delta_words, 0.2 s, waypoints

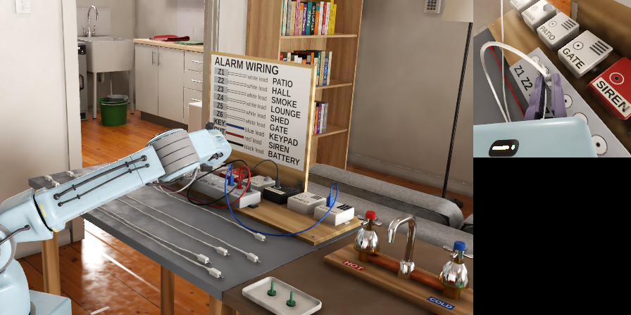R -90 482 1606, -22 47 85, 97 -2 25, 11. Base. Camera 1344, 1 28 96, 100 -4 0

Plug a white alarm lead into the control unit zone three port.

R left 1 down 10 away 1 tipnear 2 close 11 B500500500
